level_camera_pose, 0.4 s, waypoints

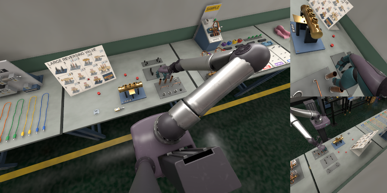R 133 720 547, 0 100 0, -79 0 61, 30, tips 15 24 125, 24 70 125, 6 69 125, -10 40 66, -22 40 59. Base. Camera 823, 0 89 46, 100 0 0
R533680387500600500421500561030t500500500i500500500m500500500r500500500l500500500 B500500500

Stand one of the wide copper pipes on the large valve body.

R533686387500600500421500561030r499500500
